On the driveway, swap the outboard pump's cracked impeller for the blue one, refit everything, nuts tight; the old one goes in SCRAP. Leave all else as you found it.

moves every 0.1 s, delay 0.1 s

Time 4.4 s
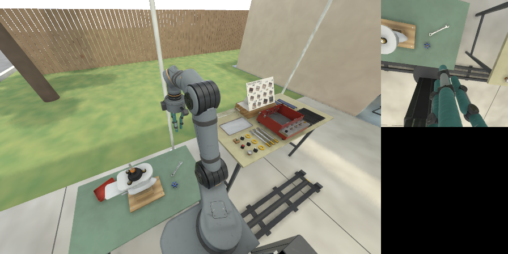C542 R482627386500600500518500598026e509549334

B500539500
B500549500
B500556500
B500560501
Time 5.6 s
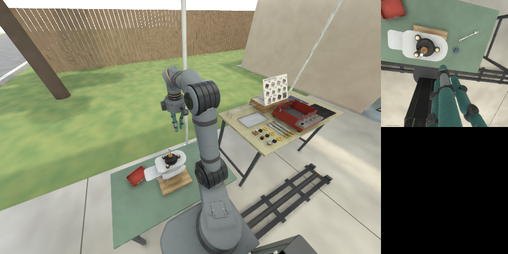C542 R483627387500600500519500598026e511549335

hold
hold
hold
hold
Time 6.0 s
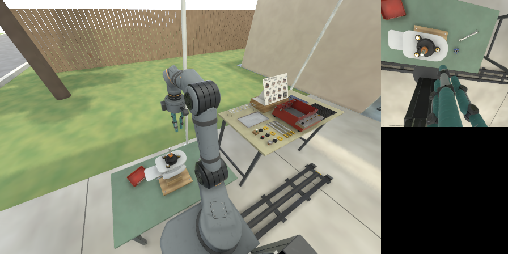C542 R482627386500600500519500598026e510549334

hold
hold
hold
R500501500
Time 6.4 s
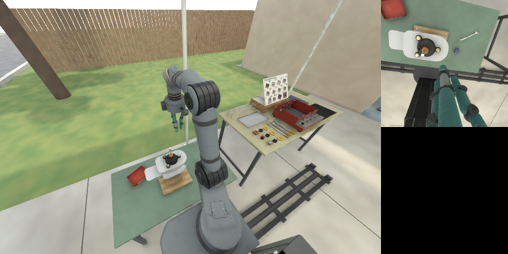C542 R482627386500600500518500598026e510549334

R500504500e500504500
R500509500e500509500
R500514500e500514500
R500518500e500518500
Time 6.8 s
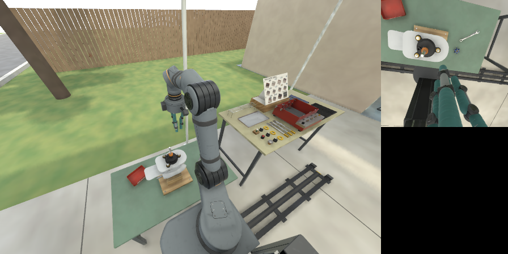C542 R482628387500600500518500598026e510548334

R500522500e500520500
R500524500e500521500
R500524500e500521500
R500523500e500521500
